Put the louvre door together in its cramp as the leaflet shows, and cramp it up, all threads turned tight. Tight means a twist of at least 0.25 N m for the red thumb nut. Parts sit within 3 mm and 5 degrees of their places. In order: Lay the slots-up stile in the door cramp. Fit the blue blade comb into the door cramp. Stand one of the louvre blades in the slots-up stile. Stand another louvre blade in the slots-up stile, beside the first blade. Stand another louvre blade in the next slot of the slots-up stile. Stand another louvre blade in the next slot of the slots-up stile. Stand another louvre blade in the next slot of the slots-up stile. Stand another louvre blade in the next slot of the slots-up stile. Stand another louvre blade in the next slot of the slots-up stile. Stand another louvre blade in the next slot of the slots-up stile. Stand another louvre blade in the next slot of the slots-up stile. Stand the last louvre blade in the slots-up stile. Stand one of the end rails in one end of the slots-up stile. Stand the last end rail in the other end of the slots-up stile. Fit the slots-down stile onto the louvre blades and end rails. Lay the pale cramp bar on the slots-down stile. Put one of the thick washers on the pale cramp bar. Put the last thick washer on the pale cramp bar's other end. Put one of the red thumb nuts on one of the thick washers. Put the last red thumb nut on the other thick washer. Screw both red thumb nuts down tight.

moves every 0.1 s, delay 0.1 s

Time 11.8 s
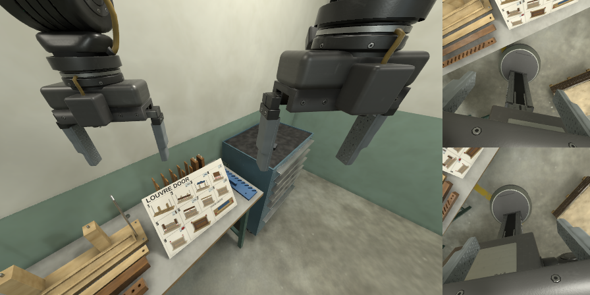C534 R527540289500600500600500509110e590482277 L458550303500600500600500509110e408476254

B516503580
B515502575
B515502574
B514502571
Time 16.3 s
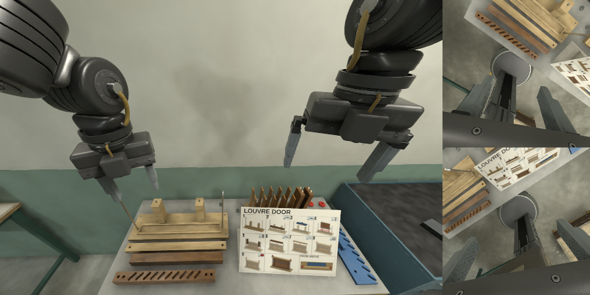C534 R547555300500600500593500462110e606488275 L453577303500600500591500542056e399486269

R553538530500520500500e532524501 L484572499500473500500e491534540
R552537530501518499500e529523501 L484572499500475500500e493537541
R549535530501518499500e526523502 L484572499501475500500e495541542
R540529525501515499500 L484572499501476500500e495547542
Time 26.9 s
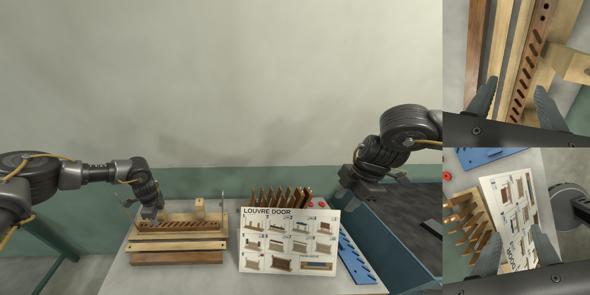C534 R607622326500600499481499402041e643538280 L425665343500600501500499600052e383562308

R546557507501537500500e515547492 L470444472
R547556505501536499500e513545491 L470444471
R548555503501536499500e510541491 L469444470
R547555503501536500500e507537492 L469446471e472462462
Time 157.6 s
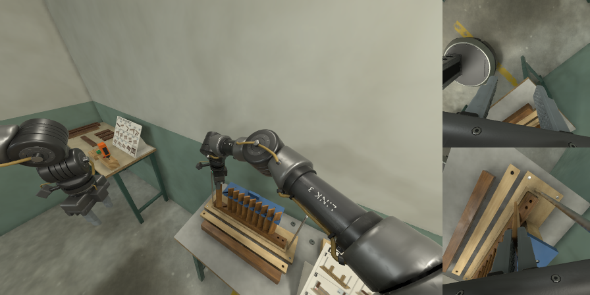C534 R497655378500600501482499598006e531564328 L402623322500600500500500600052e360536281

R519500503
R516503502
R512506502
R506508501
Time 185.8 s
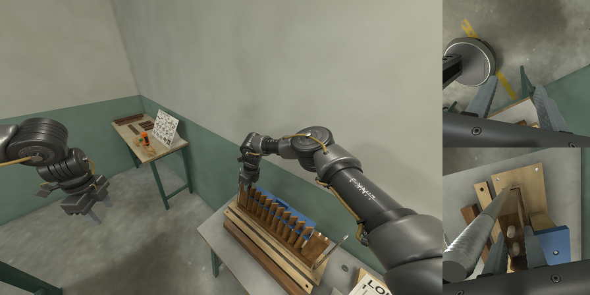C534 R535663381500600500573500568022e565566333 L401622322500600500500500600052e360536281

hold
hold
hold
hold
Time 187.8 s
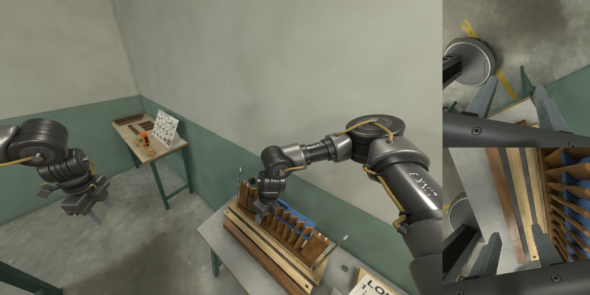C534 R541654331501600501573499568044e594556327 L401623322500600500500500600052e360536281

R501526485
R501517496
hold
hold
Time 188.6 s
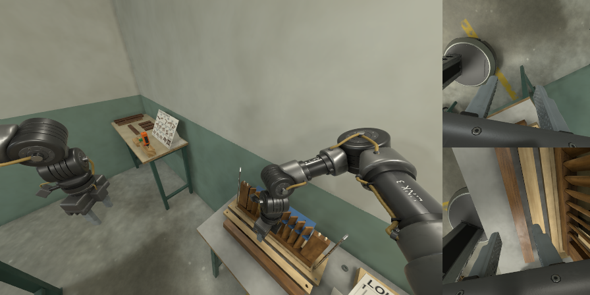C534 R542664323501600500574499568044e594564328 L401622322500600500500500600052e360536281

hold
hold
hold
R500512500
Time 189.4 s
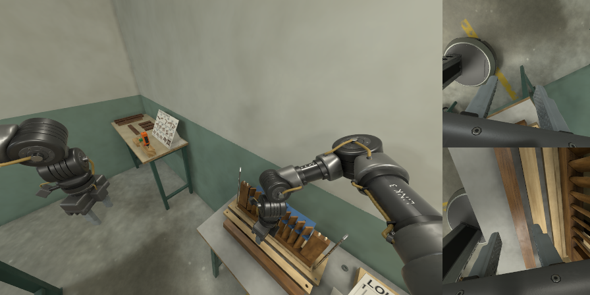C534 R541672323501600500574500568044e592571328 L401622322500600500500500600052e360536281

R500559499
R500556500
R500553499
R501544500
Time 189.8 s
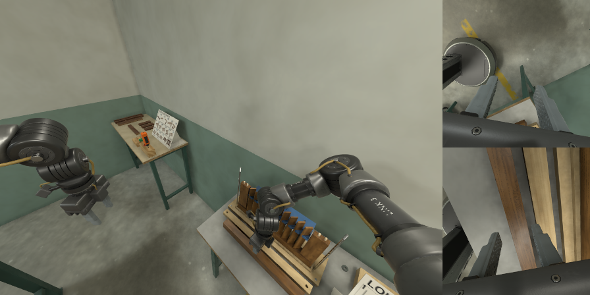C534 R541694323501600500574500568044e589587326 L401623322500600500500500600052e360536281

R501535499
R500525500e495515496
R500517500
R499509500
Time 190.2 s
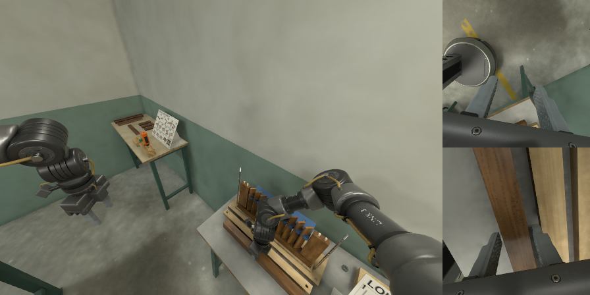C534 R541710323501600500574500568044e586598323 L401623322500600500500500600052e360536281

hold
hold
hold
R501500500500500500460
R501500500500500500460
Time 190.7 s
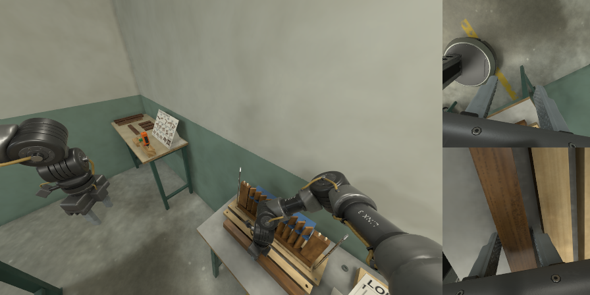C534 R541711323501600500574499568044e586599323 L401622322500600500500500600052e360536281

R500500500500500500460
R500500500500500500460
R499500500500500500490
R499500500500500500490
R499493500500500500490
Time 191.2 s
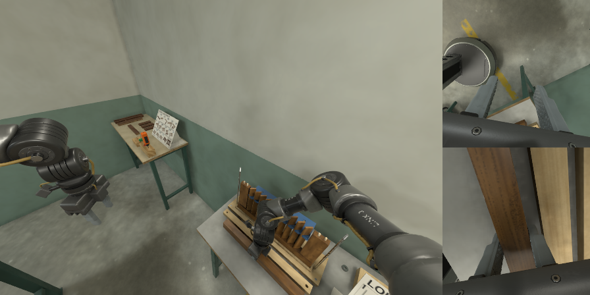C534 R541711323501600500574499568034e586599323 L401622322500600500500500600052e360536281

R499482500
R501465502
R503449503e512463509
R505436507e514454509
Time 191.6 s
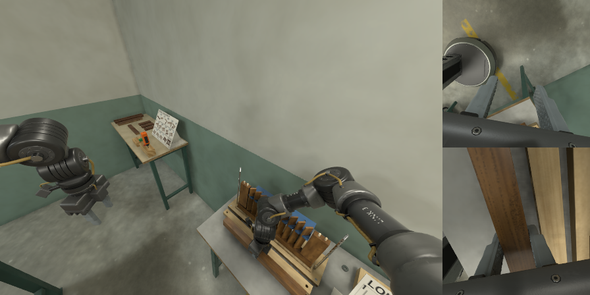C534 R541703323501600500574500568034e588595324 L401623322500600500500500600052e360536281

R507431511e516446508
R510429515e518445504
R512428519e520444500
R514429522e521444495
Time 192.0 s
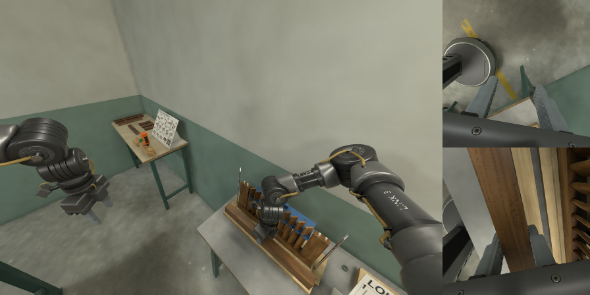C534 R544677327501600500574500568034e594576327 L401622322500600500500500600052e360536281

R516432524e521447492
R521436529e520452489
R528443534e524459485
R533455537e522469485
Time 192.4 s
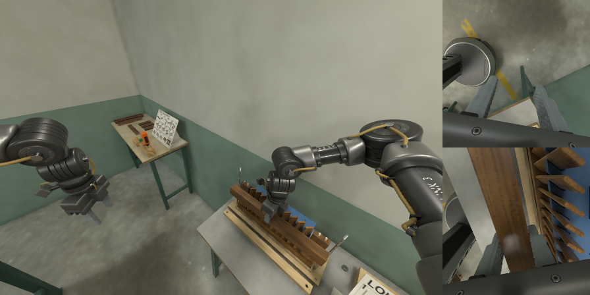C534 R552652337501600500573500568034e602557324 L401623322500600500500500600052e360536281

R533470534500500500500
R526485526
R516498515
R507504506
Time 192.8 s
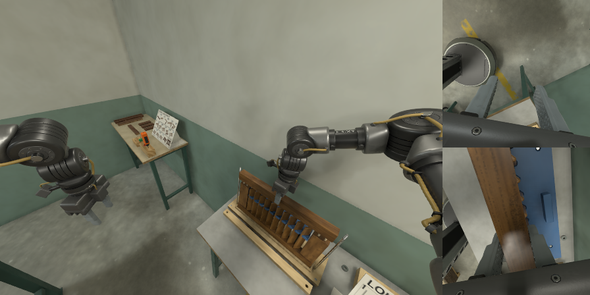C534 R563642349500600499573500568034e609548319 L401622322500600500500500600052e359536281

R501503502
R499500500
hold
hold
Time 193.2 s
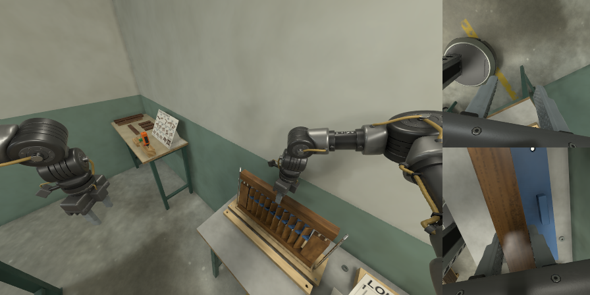C534 R564644350501600500573500568034e609549319 L401623322500600500500500600052e360536281

R501504499
R501510498
R501513498
R500511499
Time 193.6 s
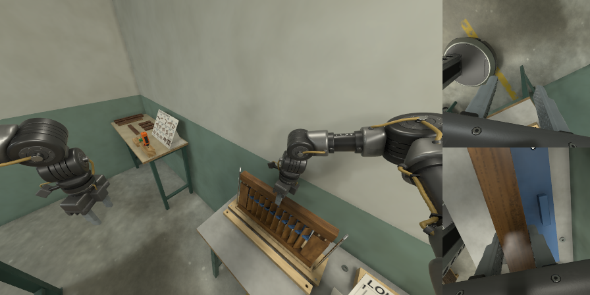C534 R564646349501600500573500568034e609550319 L401623322500600500500500600052e360536281

R500508500
R500507499
R500508499
R500508499
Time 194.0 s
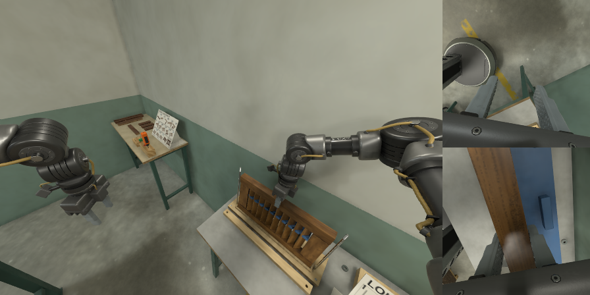C534 R564650349501600500573500568034e609553320 L401623322500600500500500600052e360536281

R500505500
hold
R500500499
hold
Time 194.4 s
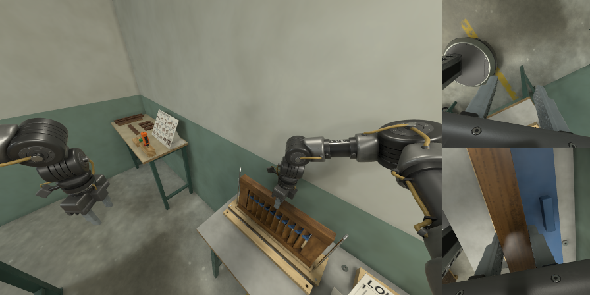C534 R564652349501600500573500568034e609555320 L401623322500600500500500600052e360536281

hold
R500501500500500500518
hold
hold
hold
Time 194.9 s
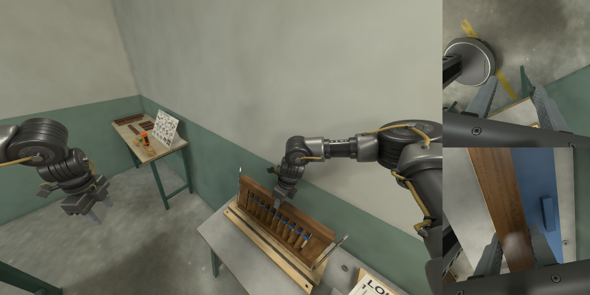C534 R564652349501600500574500568043e609555320 L401623322500600500500500600052e360536281

hold
hold
R500493499
R500481499
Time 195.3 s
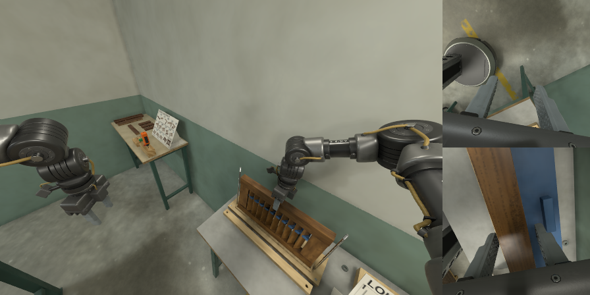C534 R564653349501600500574500568052e609555320 L401623322500600500500500600052e360536281

R501466499e504476494
R503456497e506469491
R511450489
R522449477500500500500e528466473
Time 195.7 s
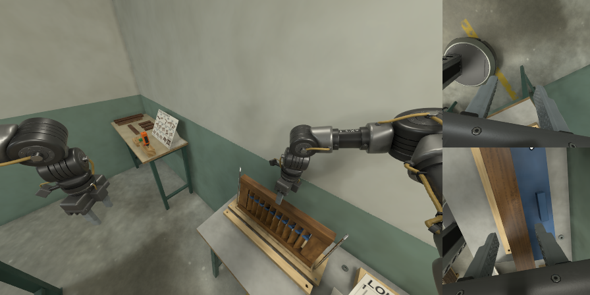C534 R565639348501600500574499568052e610547318 L401622322500600500500500600052e360536281

R529455471e532466467
R528467473e528475470
R519481481e520486479
R509492491499500500500
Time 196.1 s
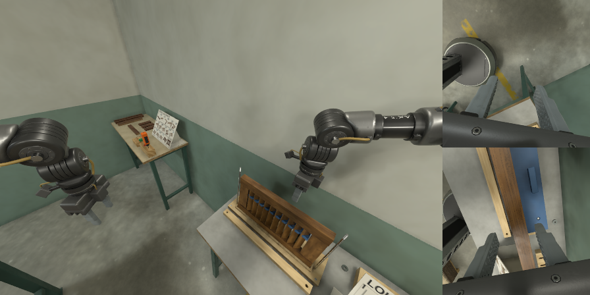C534 R574624339500600501574499568052e621536307 L401622322500600500500500600052e360536282

hold
hold
hold
hold
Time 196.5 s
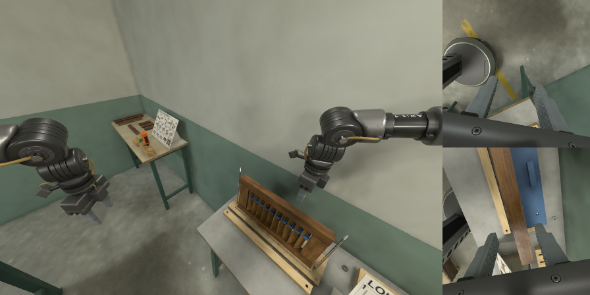C534 R576623337500600500574500568052e623534304 L402623322500600500500500600052e360536281

B500500493
B500500481
R501500500 L501500501 B500500466
B500500453
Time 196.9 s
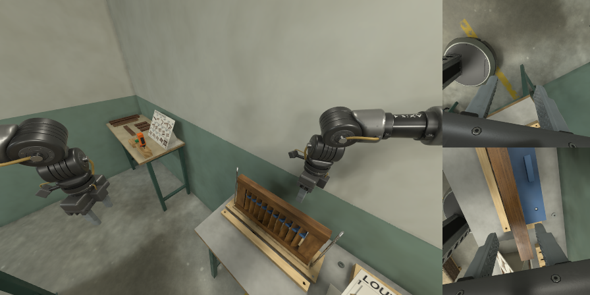C534 R576622337501600500574500568052e624534305 L402623322500600500500500600052e360536281

R503501500 L503499501 B500500441
R503500499 L503499500 B500500433
R503500498 L502499500 B500500426
B500500424
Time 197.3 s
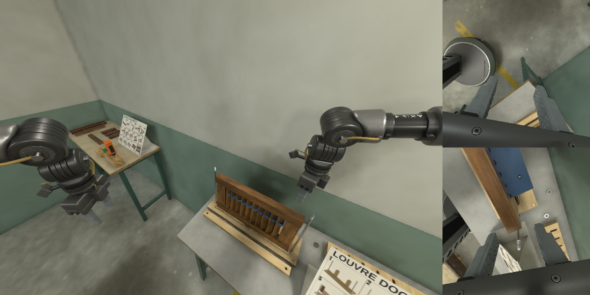C534 R576623337500600500574500568052e623534304 L402622322500600500500500600052e360536281

B500500423
B500500427
B500500432
R499499500 B500500440
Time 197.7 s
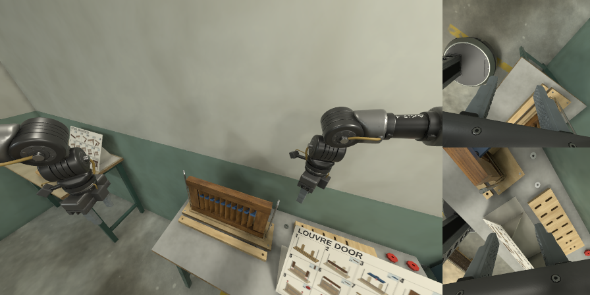C534 R576623337500600500574500568052e621534307 L402622322500600500500500600052e358536278

B500500451
B500500463
R498499500 B500500477
L498500499 B500500490
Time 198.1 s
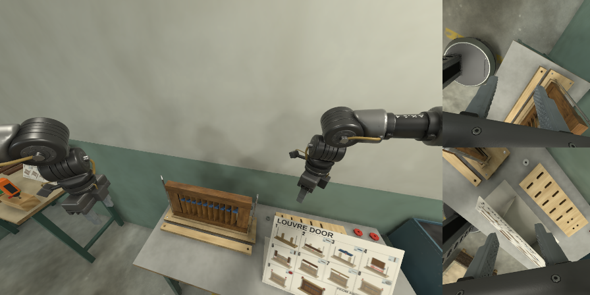C534 R576623337500600500574500568052e622534305 L402622322500600500500500600052e359536280

R497500501 L497500498
hold
hold
L501500500
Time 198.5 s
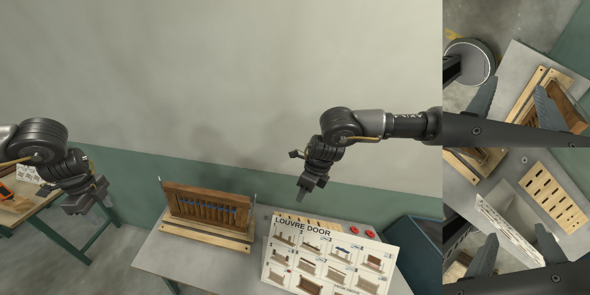C534 R576622337500600500574500568052e623534304 L401622322500600500500500600052e360536281

hold
hold
hold
hold
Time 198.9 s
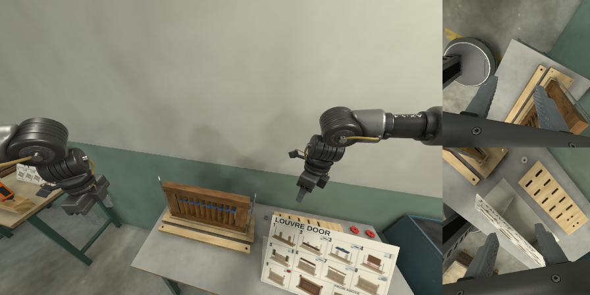C534 R576623337500600500574500568052e623534304 L401622322500600500500500600052e359536281

L511504503500501500491e509493509
L525509506500502500500e518491519
L542514511500504500500e530495533
L553518515500504500500e537503540
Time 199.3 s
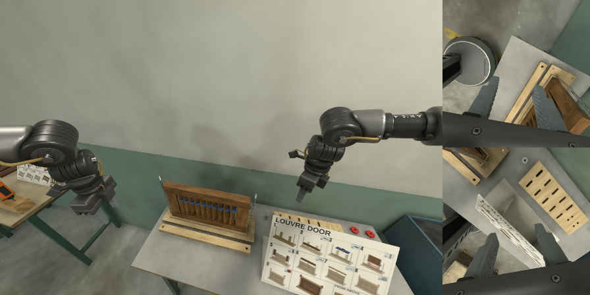C534 R576622337500600500574500568052e624534305 L408625323500600500502500600043e364534285

L560521518500505500500
L562524517500506500500
L562524517500507500500
L562524517501507500500
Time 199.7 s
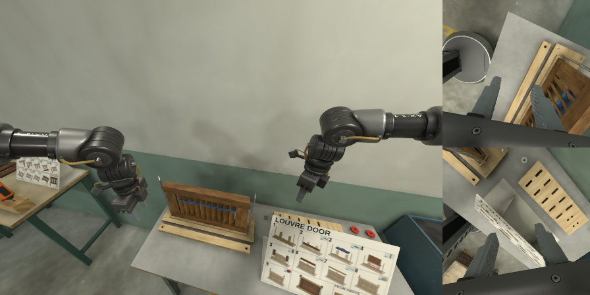C534 R576623337500600500574500568052e623534304 L430633329500600499509501600043e379537300

L561524518501506500500
L562525519501506499500
L561525519500505499500
L559526519500504500500
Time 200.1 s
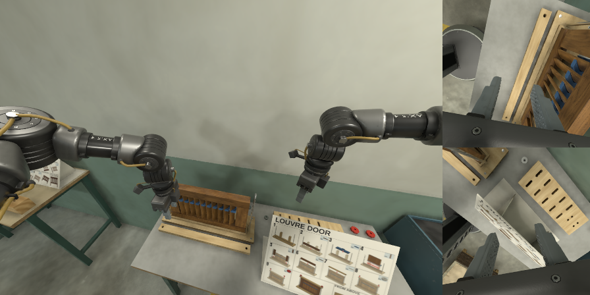C534 R576622337500600500574500568052e623534304 L454643336500600500517500598043e401544314

L553529518501504500500
L545532515501505500500
L528530509501504500500
L513526504501503500500
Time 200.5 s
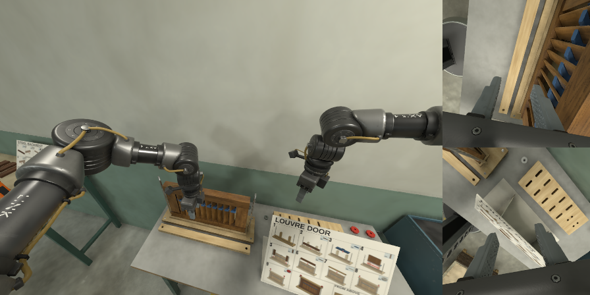C534 R576623337500600500574500568052e623534304 L475655342499600499524501597043e426556321

L501516502
hold
hold
hold
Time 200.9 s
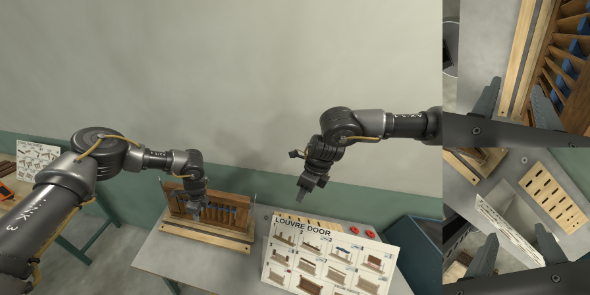C534 R576622337500600500574500568052e623534304 L475660342499600500525500597043e428559321

hold
L501513500
L500529500
L499547499
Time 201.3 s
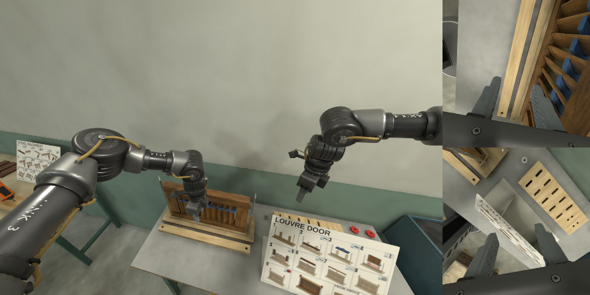C534 R576622337500600500574500568052e623534305 L475662343499600500525500597043e427560321

L499556500
L500563500
L500564500
L500564499
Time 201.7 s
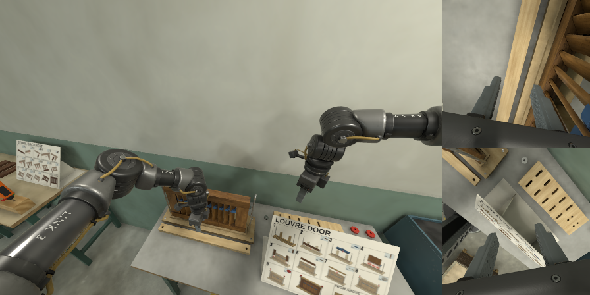C534 R576622337500600500574500568052e623534304 L476684342499600500525500597043e431575321

L500562499
L500555500e516547486
L500546500e513541485
L499533500
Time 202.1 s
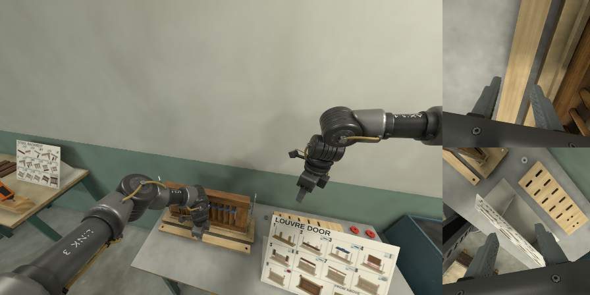C534 R576622337500600500574500568052e623534304 L476706342499600500525500597043e438593317

L500522500
L500511500
hold
hold
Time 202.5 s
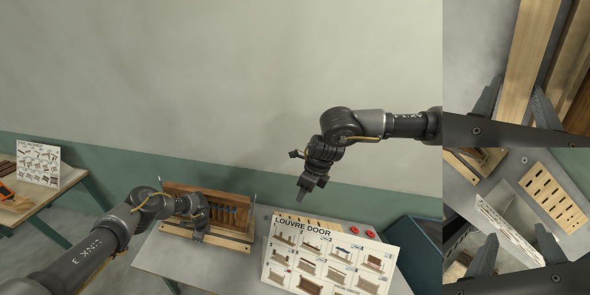C534 R576622337500600500574500568052e623534304 L475714342499600500525500597043e442602313

hold
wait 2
L499500499
hold
hold
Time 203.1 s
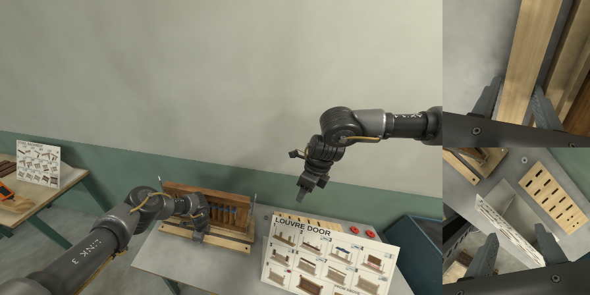C534 R576622337500600500574500568052e623534304 L475714342499600500525500597043e441602313

L500500500
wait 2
L500500500500500500460
L500500500500500500460
L500500500500500500460
hold
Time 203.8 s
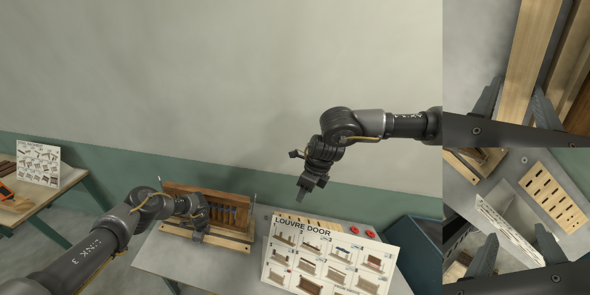C534 R576622337500600500574500568052e623534304 L475714342499600500525500597037e441602313

L500500499500500500490
L500500499500500500490
L500493499500500500490
L500482500
L499467499
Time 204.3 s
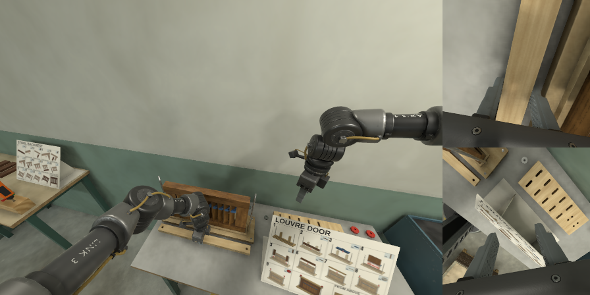C534 R576622337500600500574500568052e623534304 L475712342499600500525500597036e440600314

L497453496
L496442490
L494433487
L494428487
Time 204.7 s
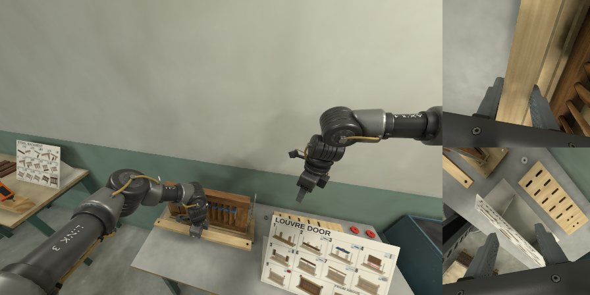C534 R576623337500600500574500568052e623534304 L474695340499600501524499597036e433590318

L496425492
L500424501
L504425511
L506426519
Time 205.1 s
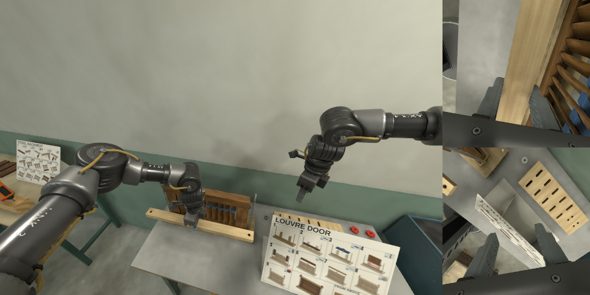C534 R576622337500600500574500568052e623534304 L473667338500600501525499597036e424570321

L508426522
L509427524
L510430528e521446493
L510442535e529456493
